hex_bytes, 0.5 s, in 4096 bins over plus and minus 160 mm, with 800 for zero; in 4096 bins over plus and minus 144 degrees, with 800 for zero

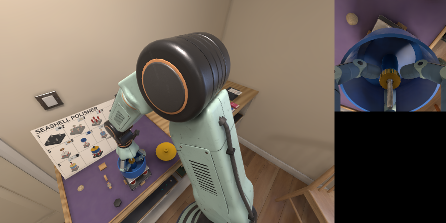R -170 574 312, 1 100 0, 67 -1 -74, 32, tips 0 -24 132, 21 12 132, -21 12 132. Base. Camera 1571, 0 64 77, 100 0 0

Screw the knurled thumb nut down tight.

80080080080080081DD9380082E7F87C07D27EA8527DA7E9800800800
